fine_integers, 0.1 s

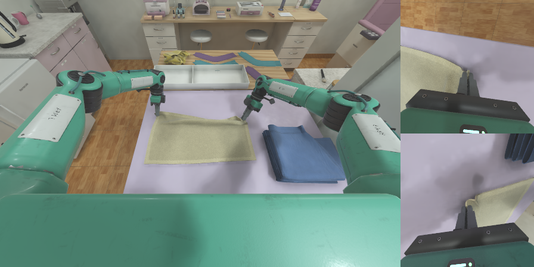R 663 -256 846, -36 35 -87, -93 -14 33, 3. L 696 253 848, -34 13 -93, 94 4 -34, 3. Base. Head 0 56. Camera 128 -1 1486, 55 0 -83, 0 -100 0
66287,-25552,84551,-22153,20497,8111,281,69578,25315,84756,-19507,-19884,2093,277,0,0,0,-6,9806

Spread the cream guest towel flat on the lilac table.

66916,-25594,84529,-22163,20494,8128,0,69931,25372,84747,-19495,-19872,2114,16,5,3,2,1,9803
